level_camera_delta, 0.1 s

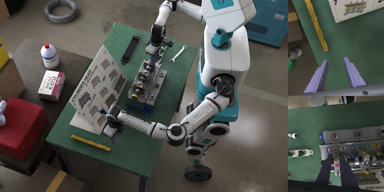R 123 1535 1276, 0 100 0, -55 0 -83, 21. L -81 1596 803, 1 100 0, 50 -1 86, 45. Base. Camera 2517, 3 83 56, 100 -4 0

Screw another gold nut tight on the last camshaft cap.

R500500500500443500500 L500500500 B500500500
